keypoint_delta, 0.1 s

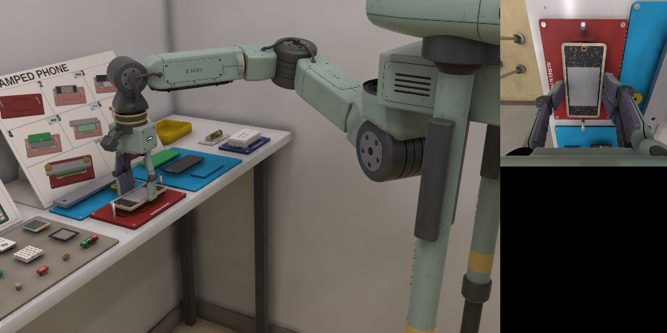R -245 471 1059, 0 100 0, -88 0 48, 57. Base. Camera 1332, -1 37 93, 100 2 0

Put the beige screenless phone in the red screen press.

R500502499493500504506500496 B500500500
